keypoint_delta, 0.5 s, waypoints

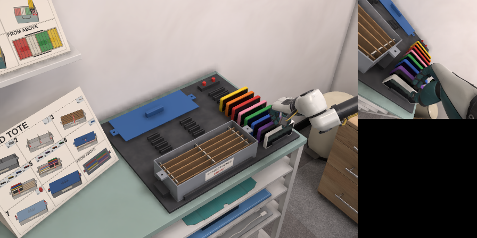R 357 1005 1098, 13 98 18, -59 -7 81, 17, tips 15 31 125, 23 62 125, 6 63 126, -10 40 66, -21 40 59. Base. Camera 1106, -1 67 75, 100 1 0

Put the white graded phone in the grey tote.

R502523500503500496499500504t500500500i500500500m500500500r500500500l499500499 B500500500
